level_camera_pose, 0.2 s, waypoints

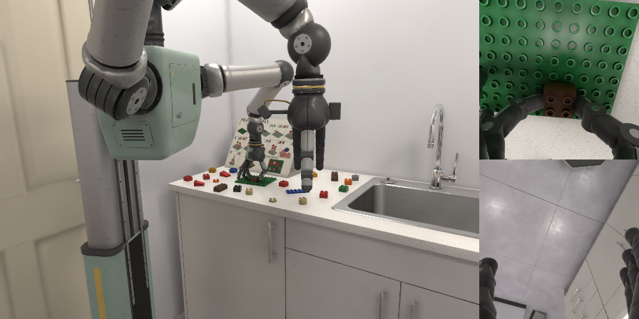R 126 175 660, 0 100 0, 21 0 98, 126, tips 0 -75 145, 23 74 147, 0 74 147, -23 74 147. L 58 440 1584, -2 100 3, 85 3 -52, 25, tips 0 22 143, 23 -78 145, 0 -21 145, -23 -78 145. Base. Camera 468, -1 22 98, 100 3 0
R531544415500600500521500598126t500500500i500500500m500500500r500500500 L515610646498600503585503448025t500500500i500500500m500500500r500500500 B500500500

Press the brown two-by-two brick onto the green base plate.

L515612646497600504585505448009t500475489i500499499m500539479r500499499
